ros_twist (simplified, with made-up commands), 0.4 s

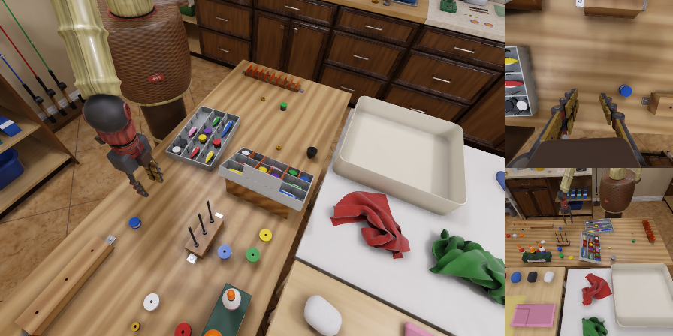R 671 -134 85, -1 1 -100, 70 -72 -1, 46. Base. Camera 1139 -46 707, -52 29 -81, 43 90 5

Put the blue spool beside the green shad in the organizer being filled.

twist: {linear: {x: 0.123, y: -0.156, z: -0.029}, angular: {x: 0.00, y: 0.00, z: 0.00}}
gripper: {position: 0.046}
cmd_vel: {linear: {x: 0.000, y: 0.000}, angular: {z: 0.000}}
